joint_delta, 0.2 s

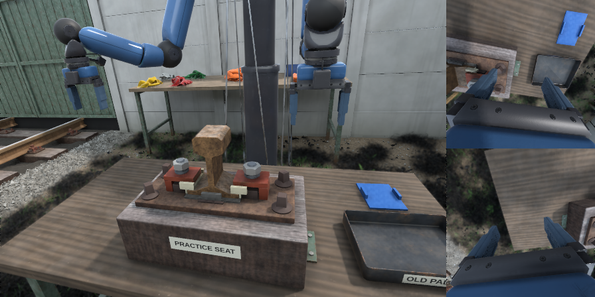R joints 41 16 97 0 -113 -41, 412 -508 315, 0 0 -100, 0 100 0, 94. L joints -2 12 100 0 -111 2, 501 198 300, 0 1 -100, 0 100 1, 94. Torso joints 845. Base. Camera 1098 136 486, -88 -25 -40, -24 97 -7

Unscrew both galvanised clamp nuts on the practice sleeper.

R499496508500497500500 L503497505501500498500 B515480490
